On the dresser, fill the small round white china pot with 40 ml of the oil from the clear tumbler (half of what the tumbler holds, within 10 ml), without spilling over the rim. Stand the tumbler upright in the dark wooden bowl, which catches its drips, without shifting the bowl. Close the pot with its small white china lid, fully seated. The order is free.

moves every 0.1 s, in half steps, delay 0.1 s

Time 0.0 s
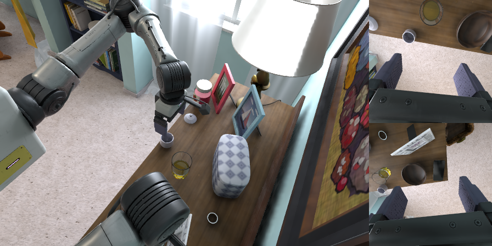C551 R498630279500600500450500413094e432604236 L502648369500600500450500413094e465599442

hold
L500500500500498500500
L502500501501496503500
L502500501503492503500
L504502500502488505500
L504504500503482508500
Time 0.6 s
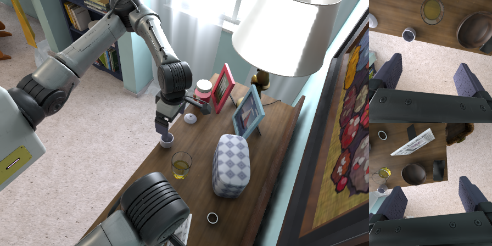C551 R498630279500600500450500413094e432604236 L503648369498600501455500410094e465597441

L506504501504476511500
L508502501503472512500
L508504501503468514500
L508504501504466515500
L508504501504466515500
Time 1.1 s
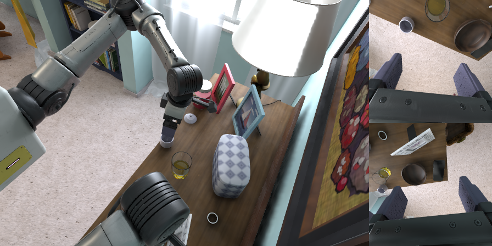C551 R498630279500600500450500413094e432604236 L505650369484599502484500401094e467593436

L509504499503468514500
L509504499500468515500
L509504499500468515500
L510502498500466515500
L510504498498466514500
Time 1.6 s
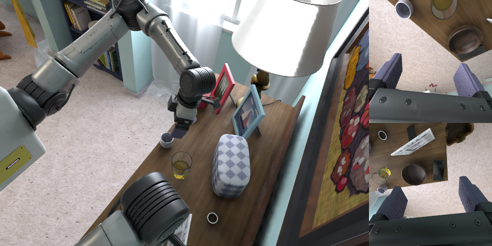C551 R498630279500600500450500413094e432604236 L508650369470595496514500401094e470592433

L510504498496468515500
L509508499496468515500
L510514498497466516500
L510522498498466514500
L510530498498468514500
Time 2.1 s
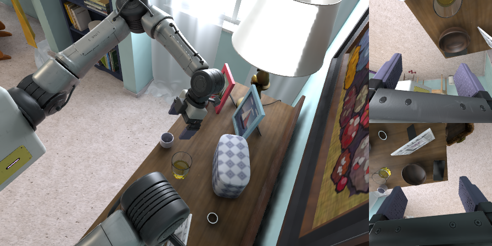C551 R498630279500600500450500413094e432604236 L510654369461590482544501410094e471594433

L509542499496468514500
L510552498496468515500
L510558498496468515500
L511560496494468513500
L511564496493466512500
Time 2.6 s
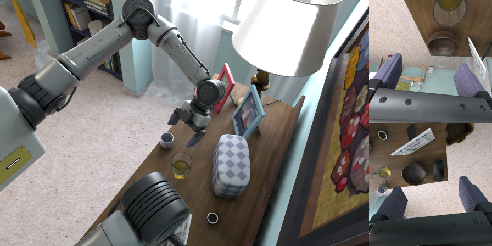C551 R498630279500600500450500413094e432604236 L513669368457583466568505426094e474602434

L512564497491466511500
L512562497489468510500
L512556497488470508500
L510548498491474507500
L507540499494480504500
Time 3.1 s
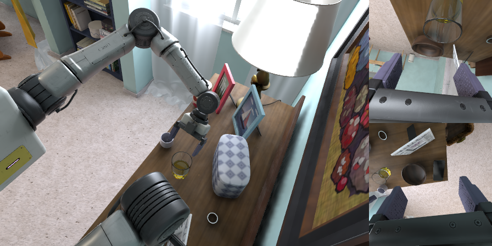C551 R498630279500600500450500413094e432604236 L515682367461576449583506445094e476611436

L505528498495486502500
L505518498495492502500
L503510499497496501500
L503502499500498500500
hold
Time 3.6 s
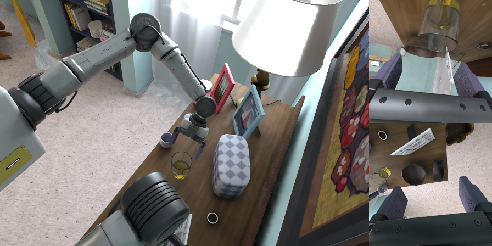C551 R498630279500600500450500413094e432604236 L517687367464574444587506452094e476614437

hold
L500502500
L499508497
L496518494
L495536487
L494550484
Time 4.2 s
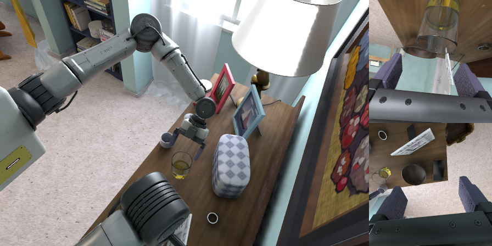C551 R498630279500600500450500413094e432604236 L516690366464574444587506452094e478615435

L494556482
L496552485
L496542489
L497532492
L497522497
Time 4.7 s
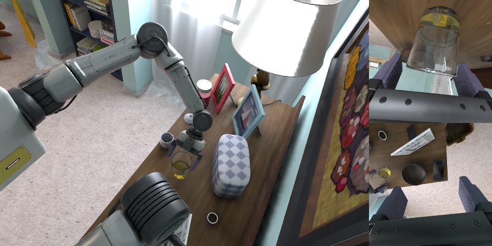C551 R498630279500600500450500413094e432604236 L515703362464574444587506452094e483618430

L499514497
hold
L500502500
hold
L499500502500500500472
L500500500
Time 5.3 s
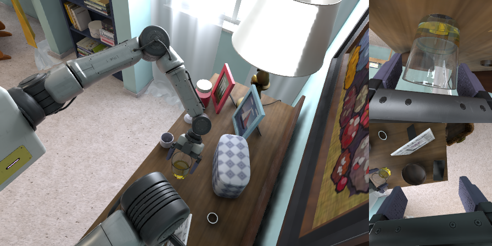C551 R498630279500600500450500413094e432604236 L515705362464574444587506451094e484619429

hold
hold
hold
hold
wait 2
L500492500
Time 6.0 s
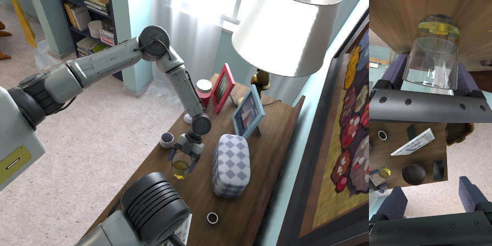C551 R498630279500600500450500413094e432604236 L515705361464574444587506451079e484619429

L500484500
L500468500
L502452501
L502440510501502498500
L504438521503504497500
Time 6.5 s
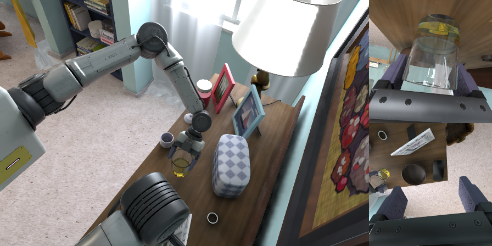C551 R498630279500600500450500413094e432604236 L515696362464575444587506451079e480616433

L505448539509508495500
L505462559514514493500
L508480582518518488500
L510492598520522485500
L509500602523524482500
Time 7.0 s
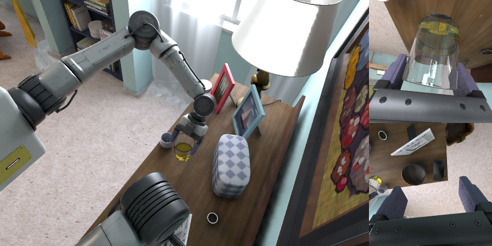C551 R498630279500600500450500413094e432604236 L516688379465584459581505441079e472613441

L508506599524524480500e468500530
L503512584525522478500
L497518568525518476500
L490524548526514474500
L488528534527510472500
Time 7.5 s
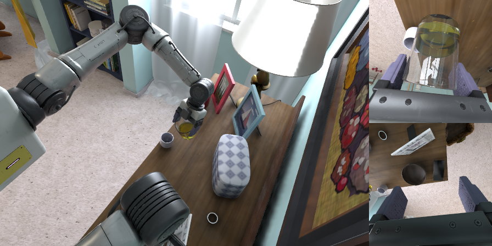C551 R498630279500600500450500413094e432604236 L516692399479596485570504429079e465611447

L486528522527508472500
L484526517524508473500
L486522513518508477500e504460480
L487518510515506480500e506470481
L492510508512504488500e503478488
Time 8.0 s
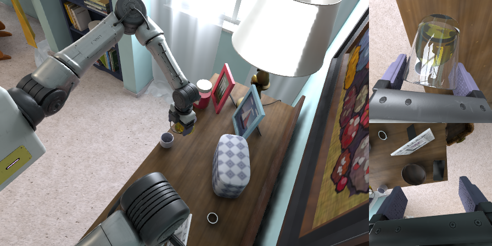C551 R498630279500600500450500413094e432604236 L512699404500600505566504425079e464601443

L496506505508502492500
hold
hold
L500498500501500498500
hold
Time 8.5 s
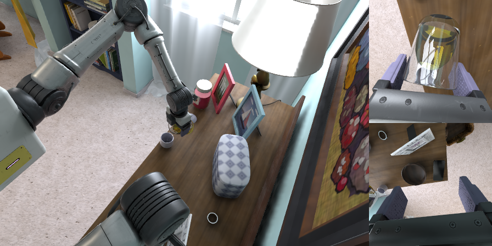C551 R498630279500600500450500413094e432604236 L511700404504600508566504425079e465600442

hold
hold
hold
hold
hold
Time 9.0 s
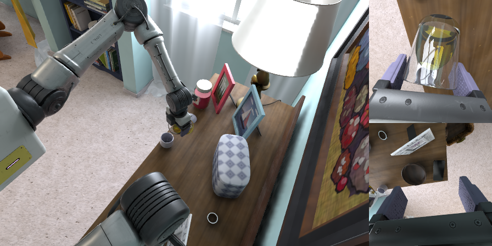C551 R498630279500600500450500413094e432604236 L511700404504600509566504425079e465600442

hold
L500498500504500495500
L496498498508500491500
L493500497513500484500
L491502496518500477500
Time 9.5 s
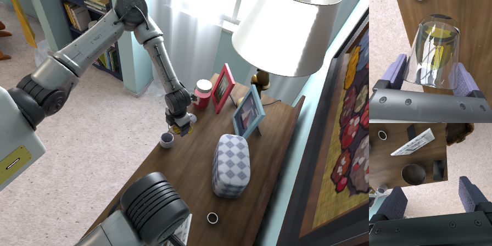C551 R498630279500600500450500413094e432604236 L511700404508599512566504425079e465598441

L491502496520500474500
L493502497519500476500
L494500498515500480500
L498498499511500485500e509506495
L500496500508500491500
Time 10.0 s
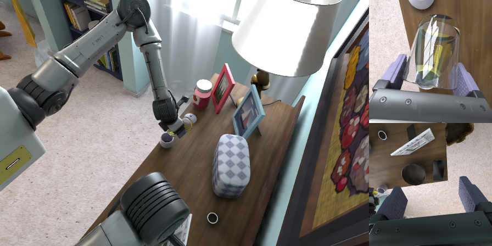C551 R498630279500600500450500413094e432604236 L509701403529592528566502425079e468599439

L500496500505500493500
L501498498505500493500
L498498499505500493500
L498498499505500493500
L500498500505500493500
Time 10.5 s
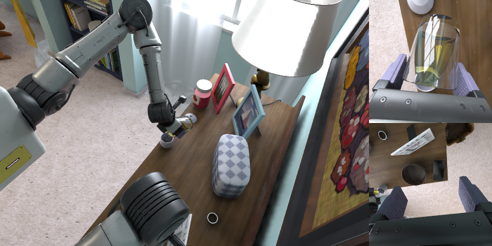C551 R498630279500600500450500413094e432604236 L508701403533589532567502425079e469600439

L500498500505500493500
L500496500505500493500
L500496500505500493500
L501498498505500493500
L498498499505500493500
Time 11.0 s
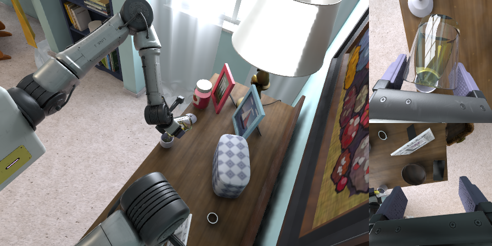C551 R498630279500600500450500413094e432604236 L508701403538585535567501426079e470602439

L498498499505500493500
L500498500504500495500
L500498500503500497500
L500496500503500497500
Le503496493
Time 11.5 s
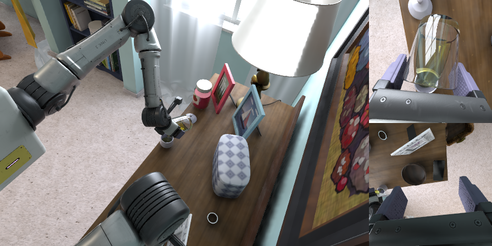C551 R498630279500600500450500413094e432604236 L508700403541583538567501426079e471604439

hold
L500498500499500502500
L502498501495500507500
L503500503490500513500
L505500504485500520500
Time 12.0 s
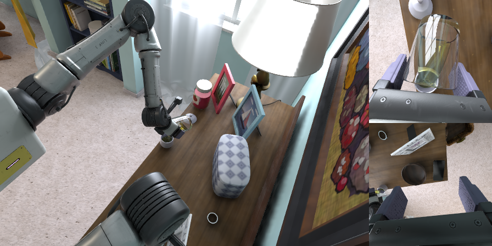C551 R498630279500600500450500413094e432604236 L508701403538585536567502425079e470602439

L505500504481500524500
L507498505477500527500
L508496506477500527500e492474494
L510492507480500526500
L512492507481500524500
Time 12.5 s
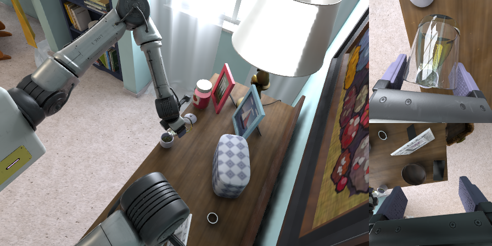C551 R498630279500600500450500413094e432604236 L510700404514598517566504425079e467596438

L508494506486500518500
L505494504491500511500
L501496503496500505500
L502498501
hold
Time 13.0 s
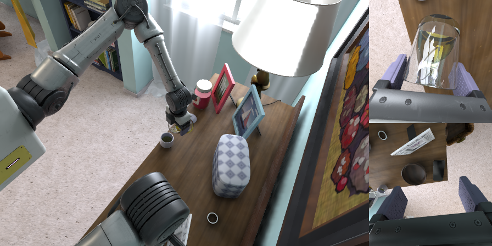C551 R498630279500600500450500413094e432604236 L511700405504600509566504425079e465597440

hold
L501494498499498502500
L500492496496498505500
L502486490491498511500
L502480486487496516500
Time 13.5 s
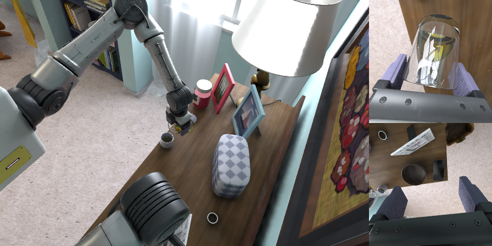C551 R498630279500600500450500413094e432604236 L511699404501600507566504425079e465598441

L502472481483492519500
L501468478479490524500
L500466474476492527500
L501464472476492527500e500528511
L500466470476490525500e503528508
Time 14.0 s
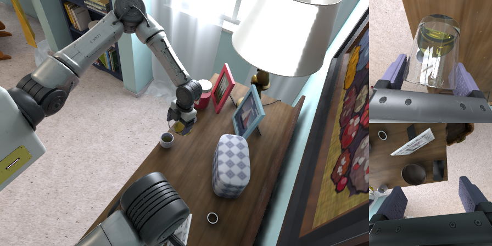C551 R498630279500600500450500413094e432604236 L511690398478596485571505430079e463605445

L496468463477488523500e503528508
L489474450479486519500e505524504
L481482437482484516500e506520502
L473488421486480513500e511512496
L466494407487476510500e512504492
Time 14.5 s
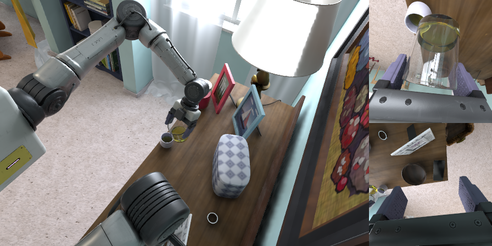C551 R498630279500600500450500413094e432604236 L507685383466587464579506439079e465610446

L462498397489474506500e518496484
L459500393491474505500e524488475
L459500393491474505500e530480465
L459500393489476504500e536478457
L459500393489474504500e540472447
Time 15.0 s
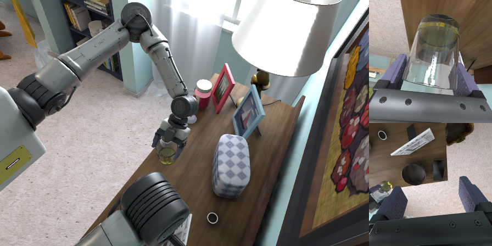C551 R498630279500600500450500413094e432604236 L497685355471581449591506458079e472607439

L461502394490474502500e542468438
L460500396490476502500e544466428
L460500400490476502500e544464419
L467498414492478503500e538468421
L475500432493484501500
